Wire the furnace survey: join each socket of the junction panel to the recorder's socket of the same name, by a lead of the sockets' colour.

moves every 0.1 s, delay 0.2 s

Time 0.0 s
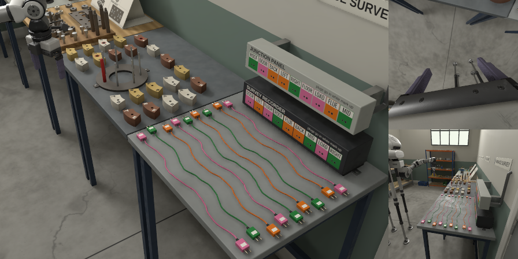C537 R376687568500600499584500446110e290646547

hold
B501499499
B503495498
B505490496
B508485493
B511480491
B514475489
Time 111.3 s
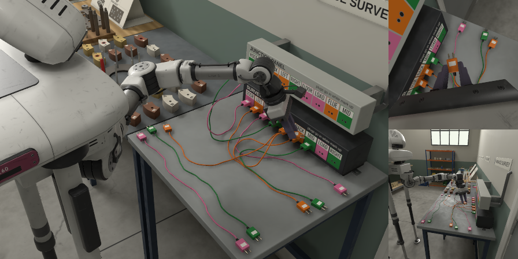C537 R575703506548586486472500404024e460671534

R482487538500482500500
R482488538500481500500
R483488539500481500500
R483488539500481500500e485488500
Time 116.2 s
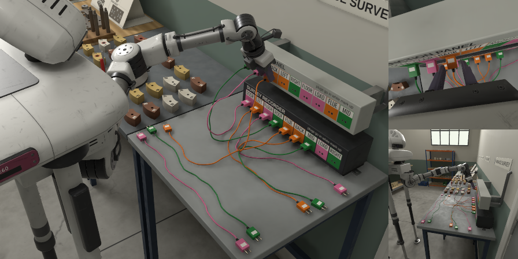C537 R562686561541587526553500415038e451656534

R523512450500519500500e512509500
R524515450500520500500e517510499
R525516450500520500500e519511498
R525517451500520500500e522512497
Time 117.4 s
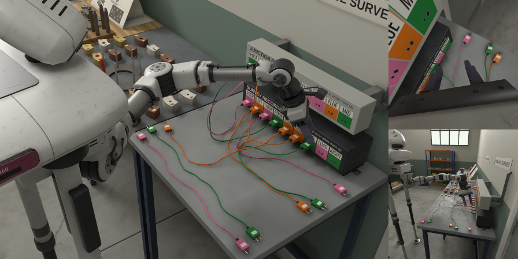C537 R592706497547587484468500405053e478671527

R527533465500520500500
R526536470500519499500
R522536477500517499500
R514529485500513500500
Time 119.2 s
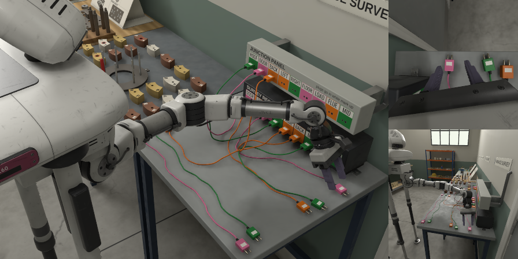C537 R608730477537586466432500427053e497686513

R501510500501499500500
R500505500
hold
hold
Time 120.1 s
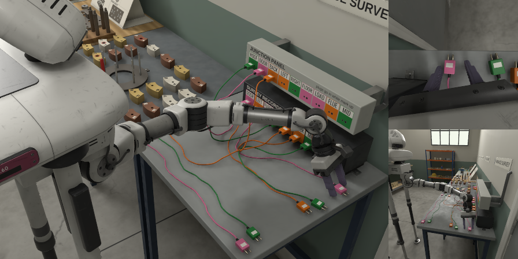C537 R609737477537587467432501427049e498689511

R500500501500500500500
hold
hold
hold
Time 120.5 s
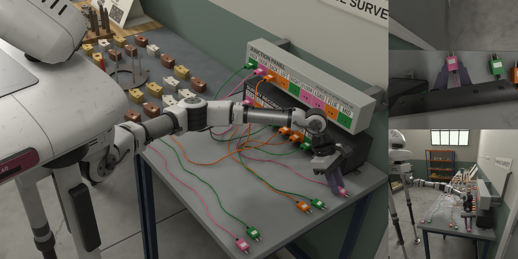C537 R609737477537587466432500427024e498689511

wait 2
R500494500
R499486500500499500500
R495477503500494500500e492485509
R490472508500489500500
R484470512500485500500
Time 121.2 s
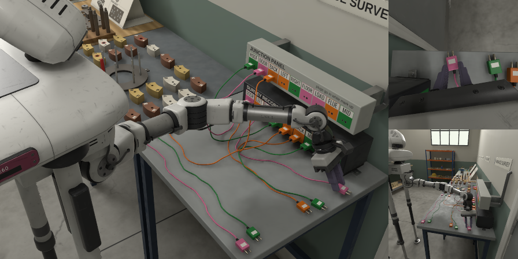C537 R609733477537587467433500426024e498688512

R481472515499483500500
R479474517499482500500
R478475517500481501500e476480517
R477476518500481501500e475477515
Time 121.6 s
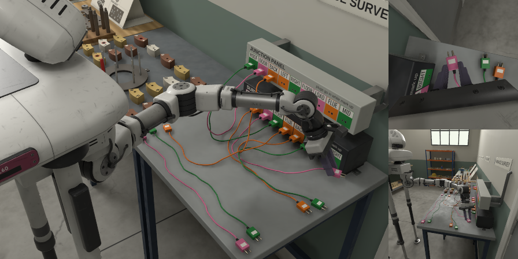C537 R602721483544586476452500412024e491680519

R477477519500482500500
R477477519499482500500
R478477520500482500500
R478477521500482501500
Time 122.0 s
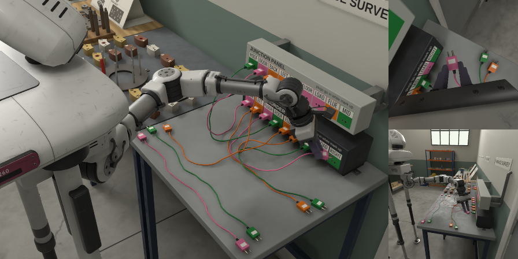C537 R591709492549586490481500402024e478670527

R478478522500482501500e479480507
R478478522500482500500e479479506
R478479523500481500500e482481504
R480480525500481500500e483485503
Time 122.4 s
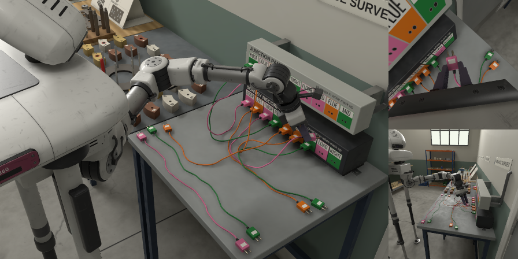C537 R582700501550587504508500400024e469662530

R482480528500482500500e484484502
R487483532499482500500e489485500
R493486534499482500500
R502491534500482501500
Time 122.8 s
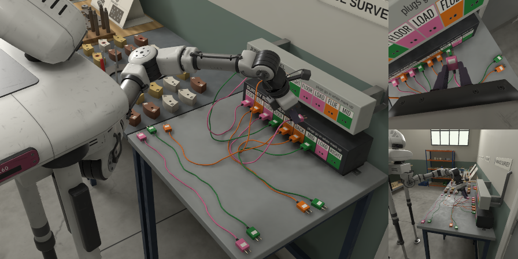C537 R575692511548587516532500405024e464657531

R509496531501484501500
R512499522501490500500
R512500513
R508500506500499500500
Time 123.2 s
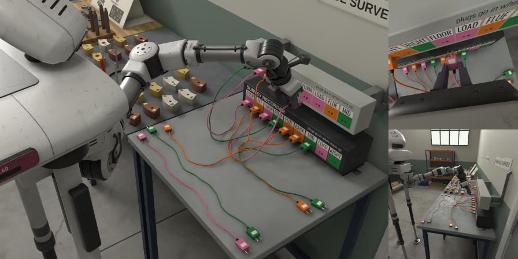C537 R577689525541587526554500416024e465654530

hold
hold
hold
hold
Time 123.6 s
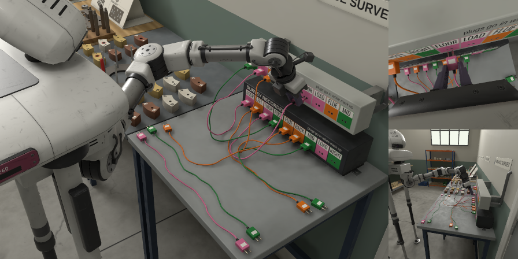C537 R580689527541587527555500417024e468654529

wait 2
R503500502
R505500504e504497498
R508500506500500499500
R509500506
R509501506501500499500
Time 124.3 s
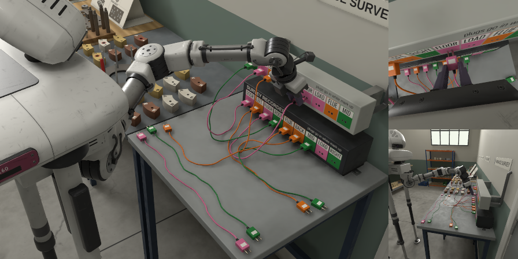C537 R581689528541587527555500417024e469654528

R509502506
R510502507501500498500
R510503507
hold
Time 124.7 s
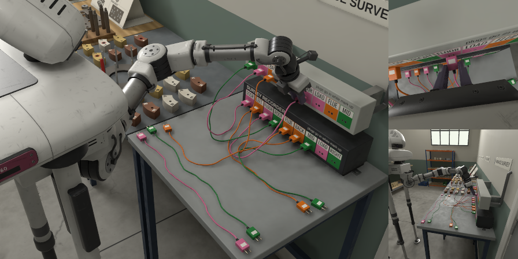C537 R583689530541587527555500417024e471654527

hold
R503501502
R499500499500500499500
R498500498
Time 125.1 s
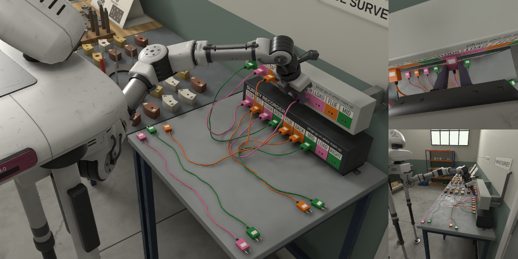C537 R584689530541587527555500417024e472654527

hold
hold
R499500499500500500514
hold
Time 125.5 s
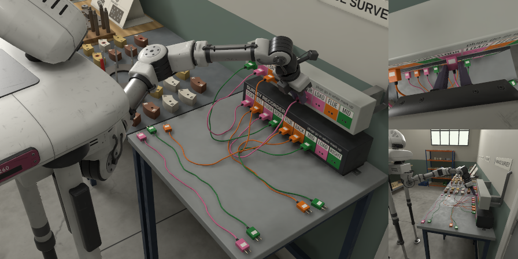C537 R584689530542587527555500417024e471654528

hold
hold
hold
hold
hold
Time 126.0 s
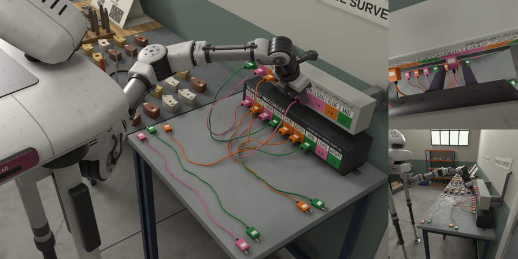C537 R583689530542587527555500417038e471654528

hold
R497494497
R494488493500502500497
R493487484500507500500e492492501
R494491475500512500500e491495502
R496498467500517500500e493501503
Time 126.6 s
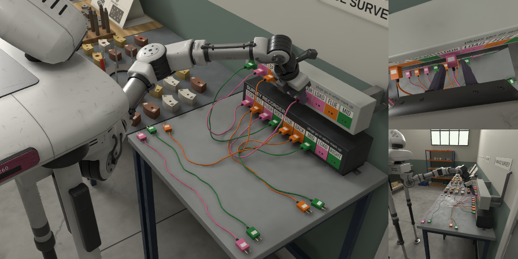C537 R582687528542587527554500416038e470653528

R498504464499519501500
R500508464500519500500
R501510463500519500500
R500511464500519500500
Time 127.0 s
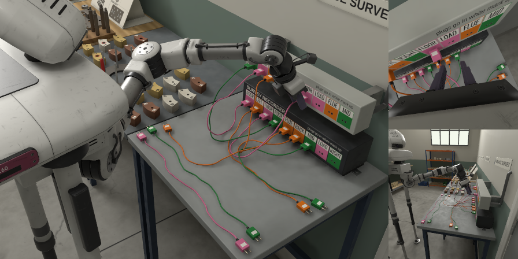C537 R580685516547587517534500406035e467653529

R500511464500519500500e503510501
R500513465500519500500e503511501
R501514465500519500500e506512500
R501516465499519500500e507514500
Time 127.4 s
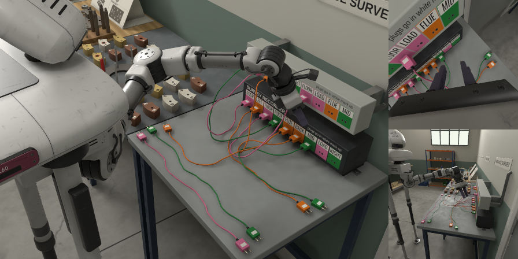C537 R580690500550587504507500400035e468658530

R500518466500519500500
R499520469500519500500
R500522470500519500500
R500524471500519501500
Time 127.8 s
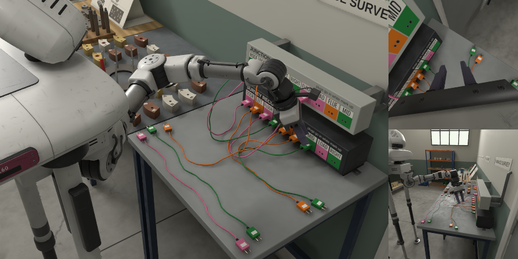C537 R579696486549587490479500402035e471664530

R499526473500519501500
R499527476500519500500
R499529478500519500500e507519497
R498530480500519500500e507519496
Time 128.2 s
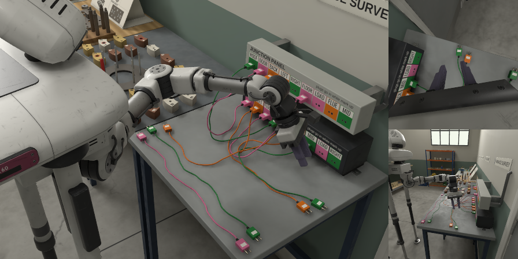C537 R579706473544587476453500412035e475672529

R498531483500519500500e506522496
R498531486500518500500e507521495
R498531490500516500500e507518495
R499522494500512500500e505513496
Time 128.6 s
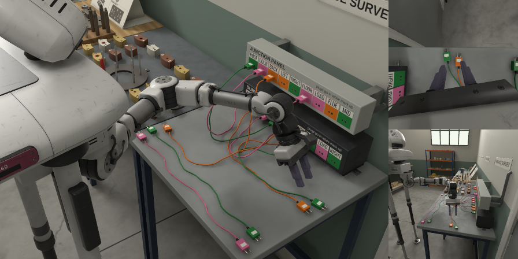C537 R578721464534587464427500431035e479683526

R499514497500508500500
R499506499
R499502500500501500500
hold
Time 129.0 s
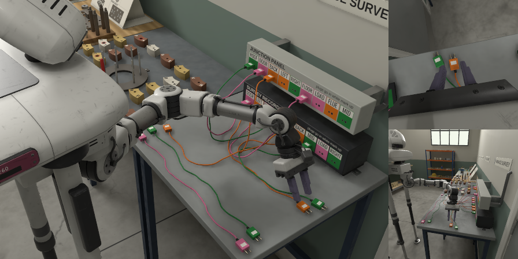C537 R577729461528587459418500443035e480687525

R500500500
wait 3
R502507498
R503514497500499500500
R502518497
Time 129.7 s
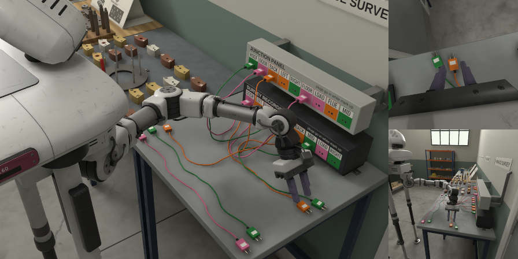C537 R577729461528587458417500444035e480688525

R501516499
R500510500
hold
hold
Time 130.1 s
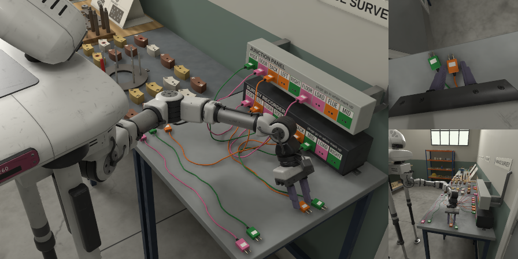C537 R578736460528587459418500443035e480692524

R500500500500500500465
hold
hold
hold
hold
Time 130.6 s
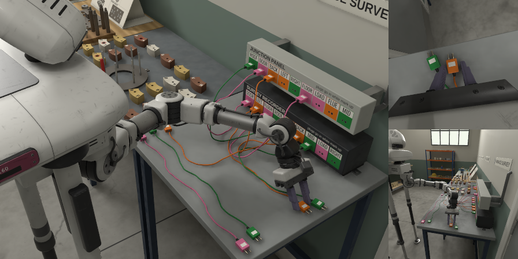C537 R578737460528587459418500443034e480692524

hold
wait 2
R500493500
R500484500500499500500
R495470501500494500500e497480505
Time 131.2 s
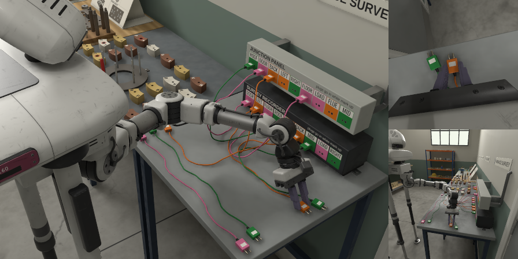C537 R578737460528587459418500443024e480692524

R489460504500489500500e488474510
R479457510500485500500e477475514
R470461516500483500500e466478517
R462469523500483500500e458481517
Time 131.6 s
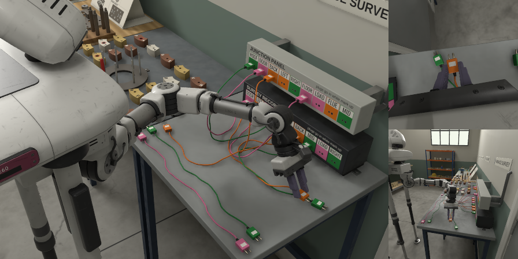C537 R575723462533587462424500435024e478685526

R458476527499483501500e452484516
R457481530499482501500
R457486532500482501500
R458488534500482500500
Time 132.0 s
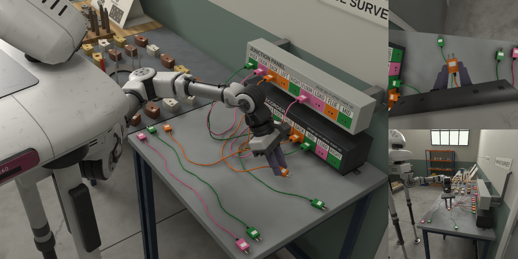C537 R556710474542587473447500415024e455676535

R458490535500483500500e444493503
R459489537500483500500
R461488540500482501500
R466487543500482501500e452495494
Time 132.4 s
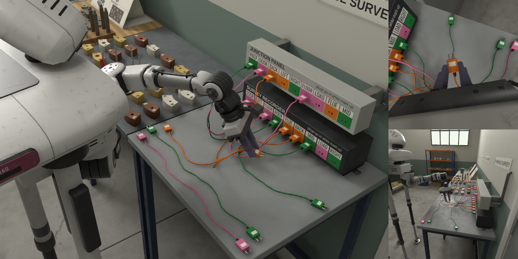C537 R541705487548586484467500405024e438674537

R473484546500483501500e459492493
R486480548500482500500e476488494
R500478549500482500500e494484497
R515479548500482500500e510482501
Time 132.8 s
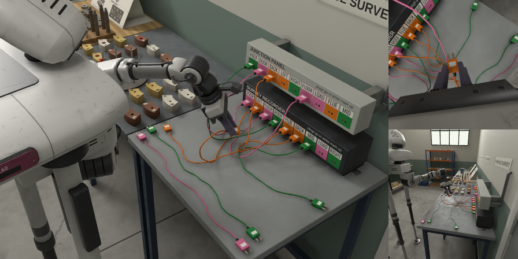C537 R528698508550587498497500400024e415670535

R527481545500482500500e524479503
R536485541500482500500e534480504
R540489538501482500500e540482503
R542494537501482500500e543486502
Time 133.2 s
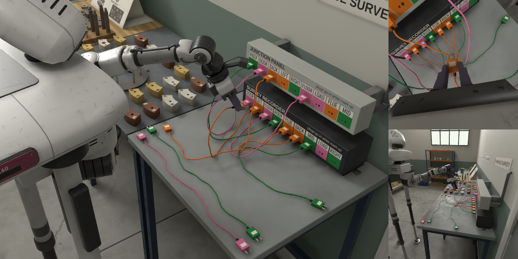C537 R536690525549587509520499402024e420664535

R543497536501482499500e545488500
R542501534501483499500e544491498
R539504530501485500500e542494496
R530504522500490500500e532497496
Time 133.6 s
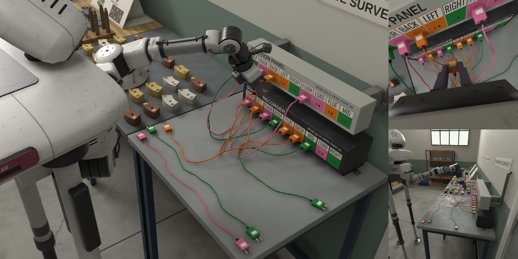C537 R554688541544587521545499410024e438658536

R519502513
R509501506501499499500
hold
hold
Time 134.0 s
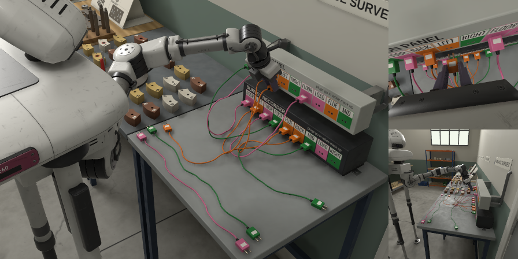C537 R565689549541587527555499417024e452656534

hold
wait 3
R502500502
R504500503
R506500504
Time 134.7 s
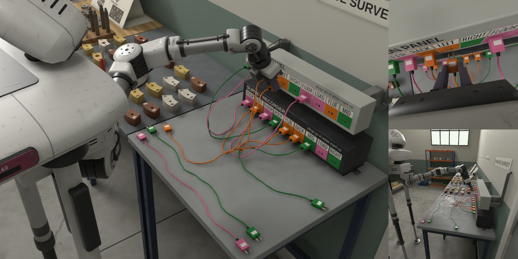C537 R566689549542587527555500417024e452656534

R507500505
R508501506
R509501506
R509502506501500499500
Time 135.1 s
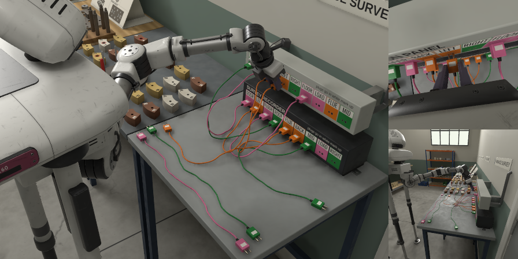C537 R569689551542587527555499417024e456657533

R509502506
R509503506
R508503506
R508503505501500498500
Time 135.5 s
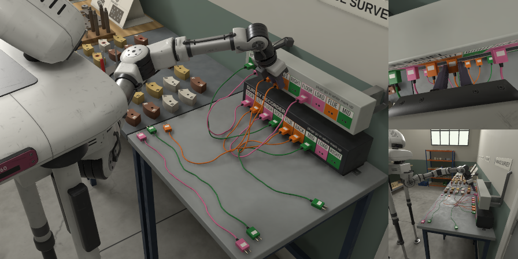C537 R571689553542587527555500417024e458657533

R507503505
R503502502501500498500
R499501500500500499500
R499501499
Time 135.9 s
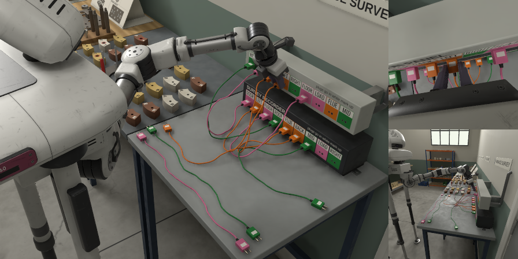C537 R571689553541587527555500417024e459657533

hold
hold
R499500499500500501514
hold
hold
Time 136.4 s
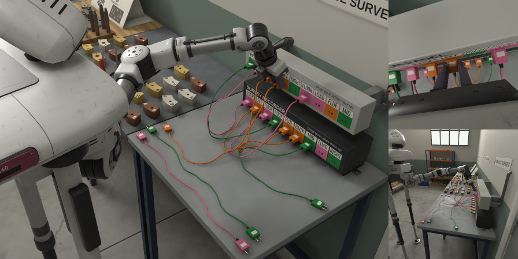C537 R571689553542587527555499417024e458658533

hold
hold
hold
hold
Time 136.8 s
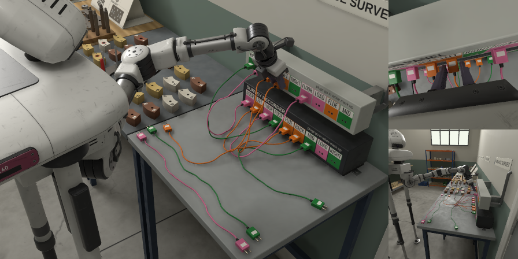C537 R570689552541587527555500417038e458657533

hold
R497494498e496494499
R491489496500499500500e491492500
R478487495500494500500e481489501
R465489495500488499500e472488502
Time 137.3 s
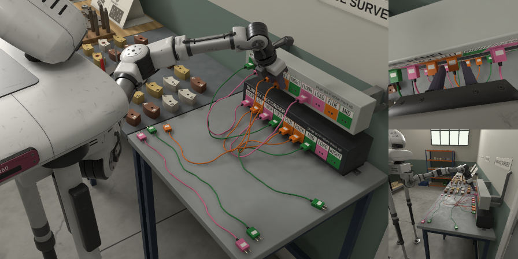C537 R569688552541587527555500417038e457657533

R456495496500484500500e465490502
R451501498499482500500e463492501
R450507499499481500500e463494500
R449509500500480500500e464494498
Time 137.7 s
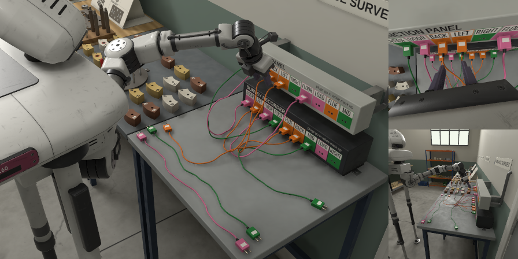C537 R554684550536587535570500428038e446652534

R449510500500480501500e466495497
R450512500499481501500e467497496
R451513500499481500500
R450515500500481500500
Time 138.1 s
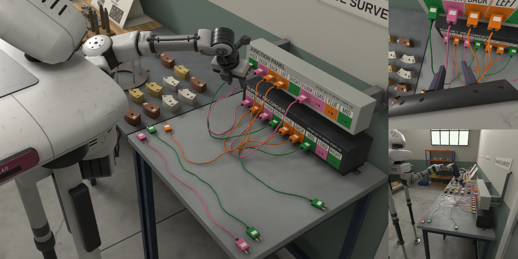C537 R533688550525587543587500451038e431650533

R450516500500481501500
R451517501500481501500e470499492
R453519501499481500500
R453521500499481500500
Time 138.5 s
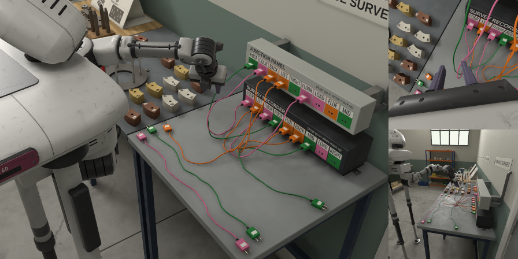C537 R512694551512587549597500477038e416650531

R454523500500481501500
R456525501500481501500e476506492
R457527501500481500500e478506491
R458529500500480500500
